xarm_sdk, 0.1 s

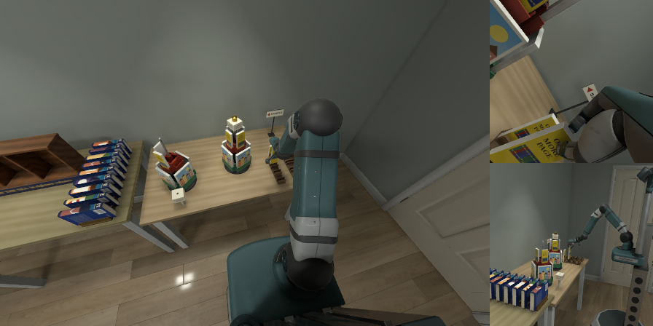R 657 -127 186, 31 -32 -90, 95 14 28, 0, tips 15 36 124, 16 58 125, 6 44 68. Base. Head -9 50. Camera 16 160 874, 63 -10 -77, -16 -99 0
arm.set_servo_cartesian([657.1, -126.5, 186.2, 162.9, 20.3, 92.2])
arm.set_gripper_position(0)
arm.move_thumb(14.8, 36.0, 124.1)
arm.move_index(16.0, 57.8, 125.4)
arm.move_middle(6.4, 43.8, 67.8)
base.move(0.0, 0.0, 0.0)
head.move(-9.0, 50.3)

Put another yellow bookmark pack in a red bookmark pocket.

arm.set_servo_cartesian([636.1, -82.3, 225.2, 162.9, 20.3, 95.7])
arm.set_gripper_position(4)
arm.move_thumb(17.1, 51.4, 118.2)
arm.move_index(18.2, 42.4, 119.3)
arm.move_middle(6.4, 43.8, 65.4)
head.move(-8.9, 50.3)
